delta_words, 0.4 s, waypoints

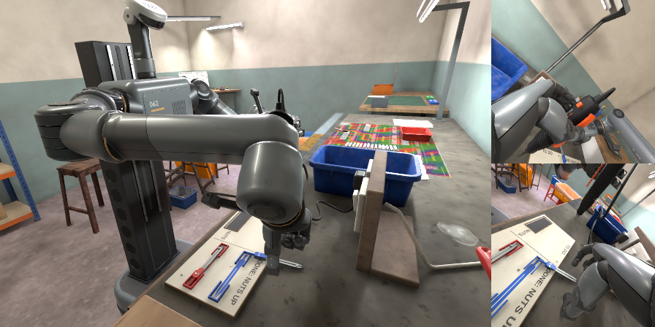R 52 325 359, -1 100 -1, 44 2 90, 36, tips 17 11 113, 27 82 114, 6 44 75, -13 40 67. L 72 152 591, -31 2 -95, -95 0 31, 40, tips 16 -18 124, 26 -75 124, 6 -75 125, -13 -39 59. Base. Camera 370, -2 37 93, 100 5 0

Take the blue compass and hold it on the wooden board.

R left 5 up 5 away 3 tipaway 0 close 1t500500500i500500500m500500499r500500500 L left 7 up 5 away 4 tipaway 0 close 15t503481497i499510498m500508498r500499500 B500500503
